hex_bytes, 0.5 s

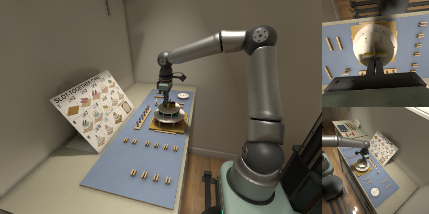R 17 380 706, 0 100 0, -26 0 -96, 3. Base. Camera 518, -2 50 86, 100 3 0

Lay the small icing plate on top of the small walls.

8018007F3800800800E18800800800
